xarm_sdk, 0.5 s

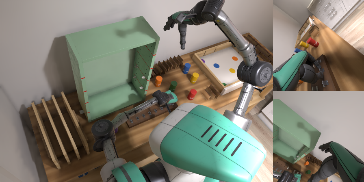R 467 -170 557, 0 0 -100, 100 0 0, 96, tips 15 -12 123, 21 106 124, 4 106 125, -13 107 122, -28 104 102. L 430 -249 41, 20 -5 -98, -5 100 -6, 2, tips 15 -34 124, 16 -58 126, 7 -43 69, -9 -41 61, -21 -40 55. Base. Camera -32 327 1126, 47 -34 -81, -46 -88 10
right.set_servo_cartesian([467.2, -169.7, 557.4, -179.9, 0.0, 90.0])
right.set_gripper_position(850)
right.move_thumb(14.9, -12.0, 123.1)
right.move_index(21.1, 105.6, 124.2)
right.move_middle(3.9, 106.3, 125.3)
right.move_ring(-12.6, 106.7, 121.6)
right.move_little(-28.2, 104.3, 102.2)
left.set_servo_cartesian([430.4, -248.6, 41.5, -176.3, 11.1, -176.7])
left.set_gripper_position(16)
left.move_thumb(15.0, -33.8, 124.2)
left.move_index(15.9, -57.8, 126.3)
left.move_middle(6.8, -43.3, 68.9)
left.move_ring(-9.5, -41.0, 61.2)
left.move_little(-21.4, -40.2, 55.4)
base.move(0.0, 0.0, 0.0)

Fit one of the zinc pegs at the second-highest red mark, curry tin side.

right.set_servo_cartesian([467.2, -169.3, 557.5, -179.9, 0.0, 89.9])
left.set_servo_cartesian([429.7, -248.4, 45.6, -176.3, 11.1, -176.7])
left.set_gripper_position(0)
left.move_thumb(15.2, -36.8, 123.5)
left.move_index(16.9, -51.7, 124.2)
left.move_middle(6.7, -43.2, 68.7)
left.move_ring(-9.5, -40.7, 61.5)
left.move_little(-21.2, -40.2, 55.4)
base.move(0.1, 0.0, 0.0)
